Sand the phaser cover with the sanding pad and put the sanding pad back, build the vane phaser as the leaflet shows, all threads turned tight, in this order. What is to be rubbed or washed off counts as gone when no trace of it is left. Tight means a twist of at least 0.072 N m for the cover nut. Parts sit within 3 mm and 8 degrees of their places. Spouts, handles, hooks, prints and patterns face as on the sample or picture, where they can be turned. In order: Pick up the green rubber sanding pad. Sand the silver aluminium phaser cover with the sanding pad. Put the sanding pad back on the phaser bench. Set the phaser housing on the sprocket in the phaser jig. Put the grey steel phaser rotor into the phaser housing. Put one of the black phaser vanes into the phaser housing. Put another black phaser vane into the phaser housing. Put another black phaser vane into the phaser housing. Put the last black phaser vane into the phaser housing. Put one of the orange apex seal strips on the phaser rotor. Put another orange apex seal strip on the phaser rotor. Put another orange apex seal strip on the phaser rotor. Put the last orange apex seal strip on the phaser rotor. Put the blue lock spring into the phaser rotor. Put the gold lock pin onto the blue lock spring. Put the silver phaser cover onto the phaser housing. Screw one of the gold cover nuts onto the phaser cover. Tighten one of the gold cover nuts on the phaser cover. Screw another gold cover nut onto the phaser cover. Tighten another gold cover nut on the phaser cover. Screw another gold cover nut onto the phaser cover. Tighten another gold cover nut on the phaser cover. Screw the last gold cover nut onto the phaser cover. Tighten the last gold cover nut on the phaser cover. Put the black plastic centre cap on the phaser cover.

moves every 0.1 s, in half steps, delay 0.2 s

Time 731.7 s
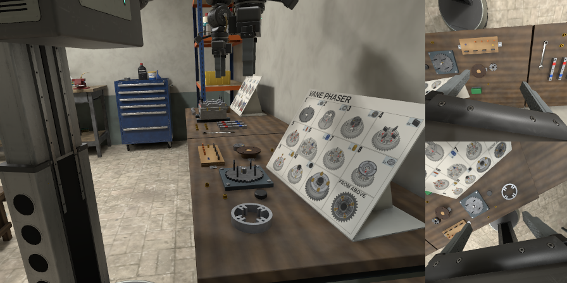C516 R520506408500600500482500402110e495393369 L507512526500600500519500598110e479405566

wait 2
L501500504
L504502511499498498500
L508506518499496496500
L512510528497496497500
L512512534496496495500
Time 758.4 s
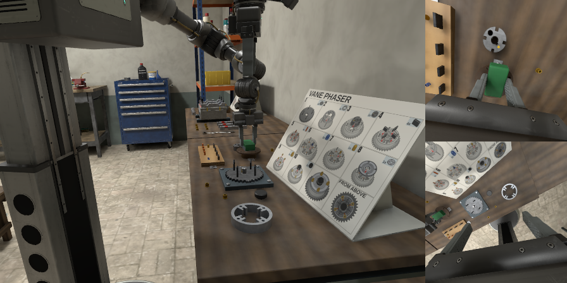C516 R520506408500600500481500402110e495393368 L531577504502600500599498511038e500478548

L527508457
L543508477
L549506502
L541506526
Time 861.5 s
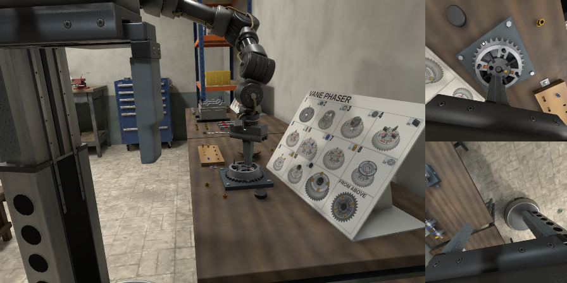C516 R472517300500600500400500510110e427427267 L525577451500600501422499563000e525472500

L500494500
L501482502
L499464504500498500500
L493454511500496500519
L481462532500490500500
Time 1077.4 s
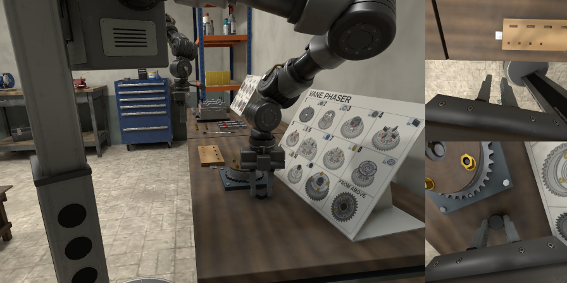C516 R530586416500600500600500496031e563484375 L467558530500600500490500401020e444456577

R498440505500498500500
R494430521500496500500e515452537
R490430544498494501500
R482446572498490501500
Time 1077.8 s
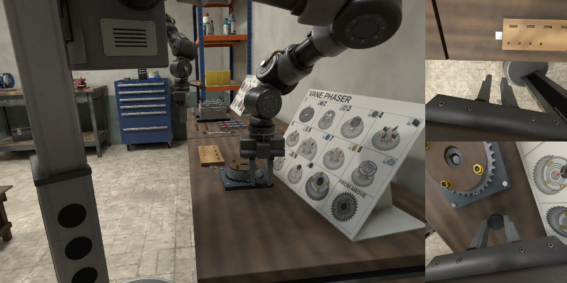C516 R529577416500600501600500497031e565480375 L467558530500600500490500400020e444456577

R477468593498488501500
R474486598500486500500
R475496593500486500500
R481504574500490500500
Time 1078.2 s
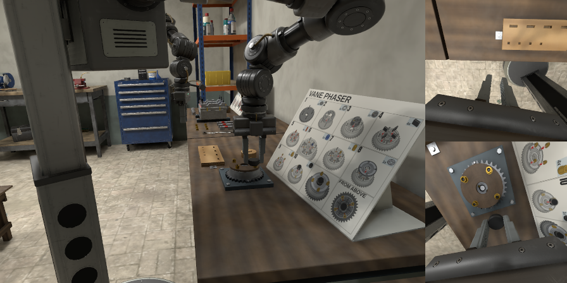C516 R525567432500600500600500504031e567472392 L467558530500600500490500400020e444456577

R485512556502492499500
R493518528e489508531
R497520510e495510510
R501512502
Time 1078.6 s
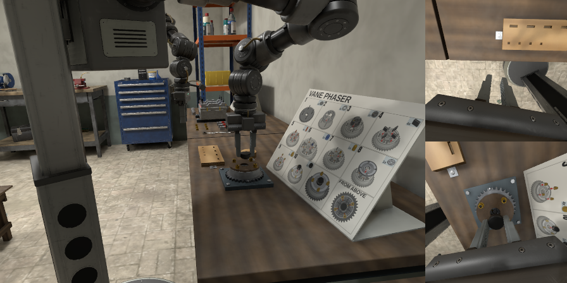C516 R522568446500600500599500511031e564474410 L467558530500600500490500401020e444456577

hold
R500500500
hold
hold
R498502501498500501500
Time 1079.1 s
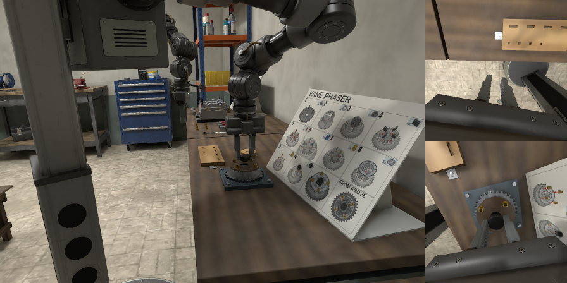C516 R522571446500600501599500511031e564475411 L467558530500600500490500401020e444456577

R499504503
R499508503
R500512500
R499514498
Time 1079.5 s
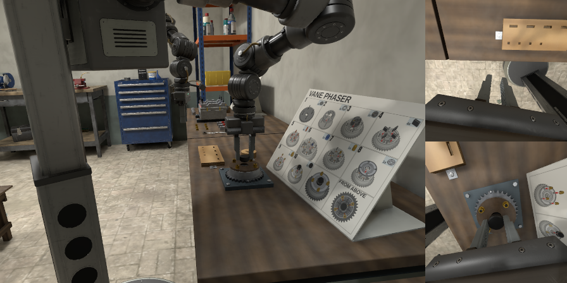C516 R522571447500600500599500511031e563475412 L467558530500600500490500400020e444456577

R499514498
R500514500
R500512500
R500508500
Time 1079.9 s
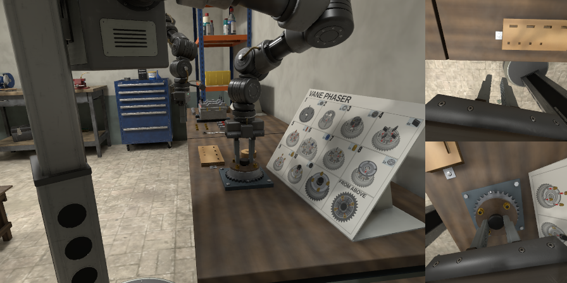C516 R521574446500600500599500511031e563477411 L467558530500600500490500400020e444456577

hold
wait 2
R500508500
R500512500
R500514500
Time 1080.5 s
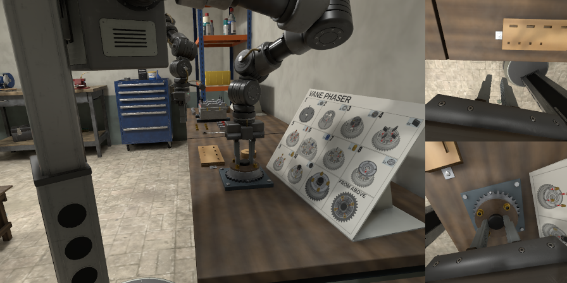C516 R522575447500600500599500511031e563478411 L467558530500600500490500400020e444456577

R500518500
R500522500
R500524500
R498524501
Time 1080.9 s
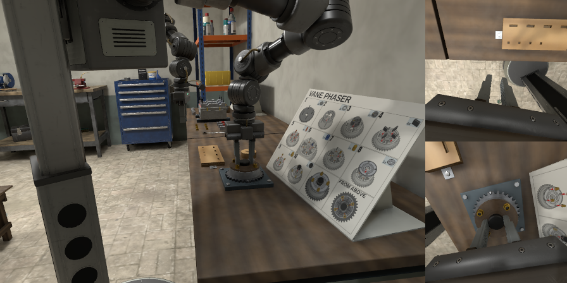C516 R522575447500600500599500511032e563479411 L467558530500600500490500401020e444456577

hold
hold
hold
R497510499
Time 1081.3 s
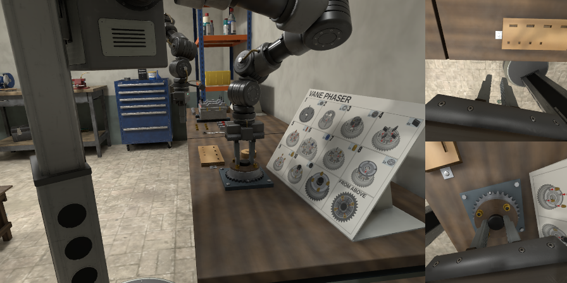C516 R522576447501600500599499511032e563479411 L467558530500600500490500401020e444456577

R497498499
R497496499
hold
hold
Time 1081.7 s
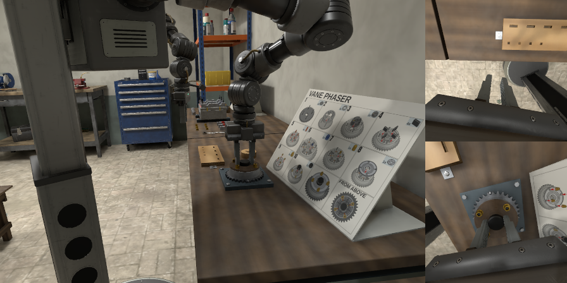C516 R522576447500600500599500511032e563479411 L467558530500600500490500400020e444457577

hold
hold
R500500500
hold
hold
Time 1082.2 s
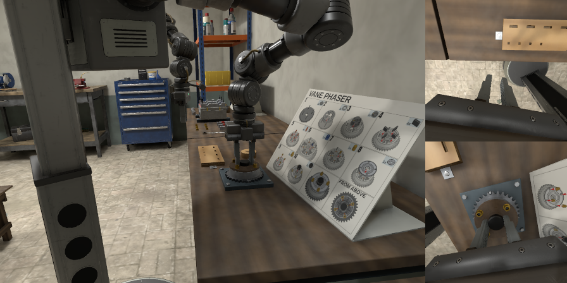C516 R522576447500600500599500511032e563479411 L467558530500600500490500400020e444456577

hold
hold
R500500500500500500514
hold
hold
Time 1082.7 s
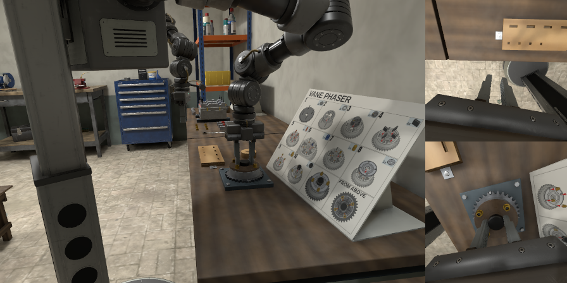C516 R522576447500600500599500511032e563479411 L467558530500600500490500400020e444456577

hold
R500494500
R499484498
R499476503500500500540
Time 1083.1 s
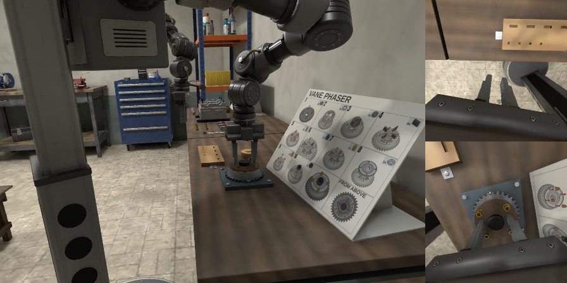C516 R522576447500600500599500511046e563479411 L467558530500600500490500401020e444456577

R498474511500500500540
R496476527500500500540
R495480540500500500540
R495488542500500500540
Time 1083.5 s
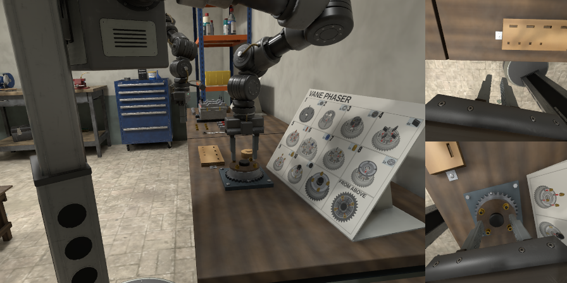C516 R521571448500600500599500511063e563476412 L467558530500600500490500401020e444456577

R497492535
R498496520
R498498507
hold
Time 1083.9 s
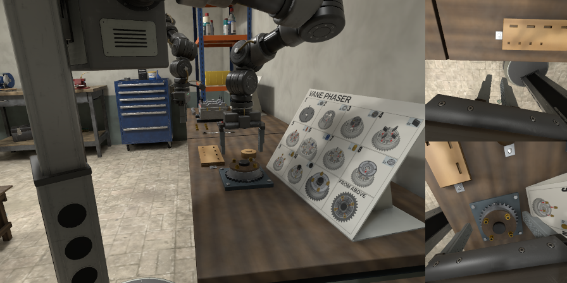C516 R521568456500600500599500511110e562474418 L467558530500600500490500401020e444456577

hold
R500500500
R500498500
R500492500
R497484499
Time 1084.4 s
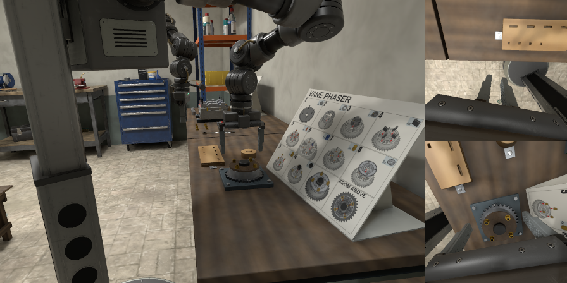C516 R520568456500600500599500511110e561474419 L467558530500600500490500401020e444456577

R495468498
R490452497e503444516
R489434498e501420523
R486426496e501422516
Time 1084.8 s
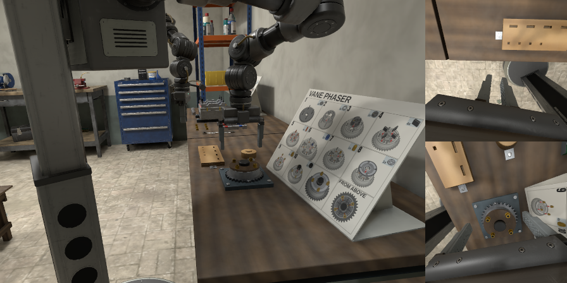C516 R520564456500600500599500511110e562472420 L467558530500600500490500400020e444456577

R488430496e503436508
R490442495e501446502
R494460496e498456505
R495474498e498466505
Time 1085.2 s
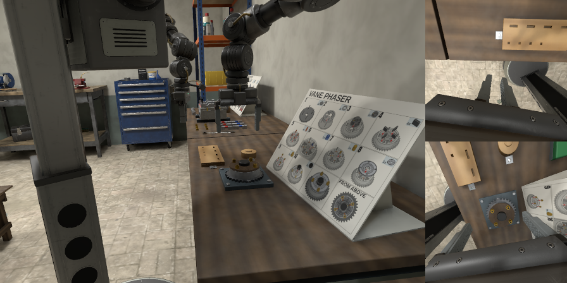C516 R517550455500600500599500511110e562457423 L467558530500600500490500400020e444456577

Re498480505
R498498501
hold
hold
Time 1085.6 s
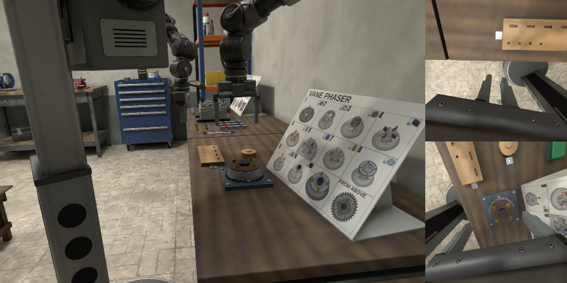C516 R516545454500600500599500511110e561450424 L467558530500600500490500400020e444456577

hold
L500500500500500500540
L500500500500500500540
L500500500500500500540
L500500500500500500540
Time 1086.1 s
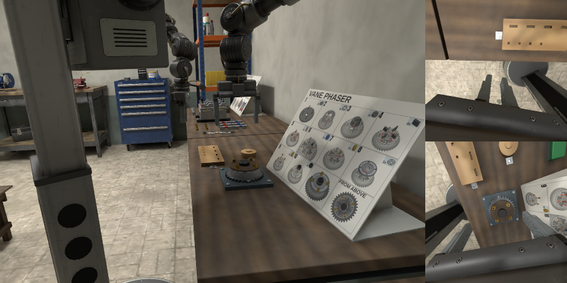C516 R516545455500600500599500511110e561449424 L467558530500600500490500401022e444456577

L500500500500500500540
L500500500500500500540
L500500500500500500537
hold
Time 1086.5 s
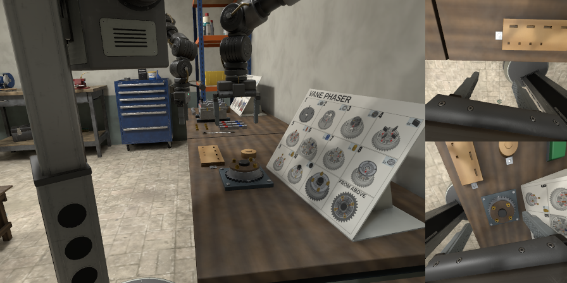C516 R517545455500600500599500511110e561449424 L467558530500600500490500401080e444456577

hold
hold
hold
hold
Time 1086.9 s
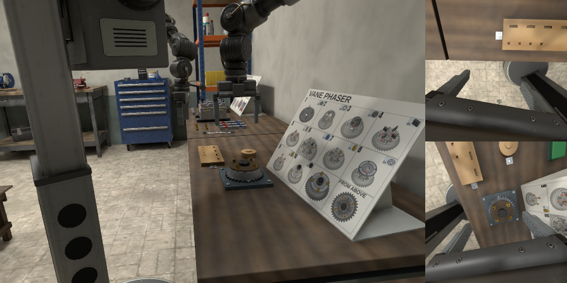C516 R516545455500600500599500511110e561449424 L467558530500600500490500401110e444456577

hold
hold
hold
hold
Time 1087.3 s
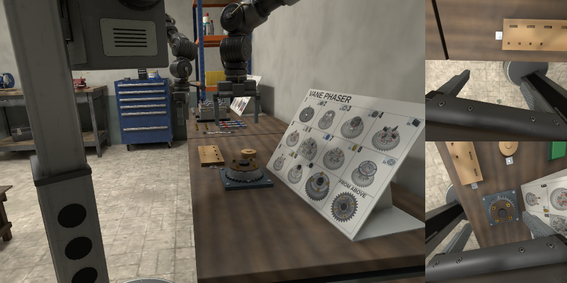C516 R516545455500600500599500511110e561449424 L467558530500600500490500401110e444456577

hold
hold
hold
hold
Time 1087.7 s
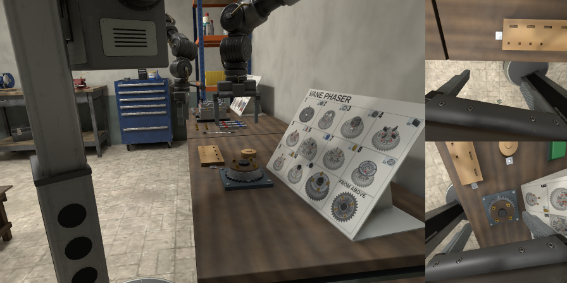C516 R516545455500600500599500511110e561449424 L467558530500600500490500401110e444456577

done
